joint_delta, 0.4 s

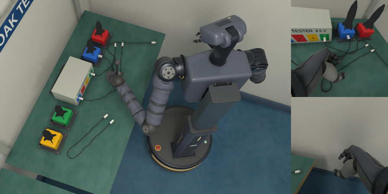R joints 7 30 -41 132 -5 -74 97, 452 -79 143, 32 56 -76, 87 -50 -1, 23, tips 15 21 125, 15 73 125, 6 44 74, -10 40 66, -21 40 59. L joints -42 13 45 126 46 -61 60, 286 450 78, 48 -49 -72, -37 -86 34, 23, tips 15 -21 124, 15 -74 126, 6 -44 74, -10 -40 66, -21 -39 59. Torso joints 762. Base. Camera -563 477 1635, 39 -10 -91, -14 -99 5

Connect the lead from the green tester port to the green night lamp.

R500500500499501500500500t500500500i500500500m500500500r500500500l500500500 L585595350471519515390499t500500500i500500500m500500500r500500500l500500500 B500500500
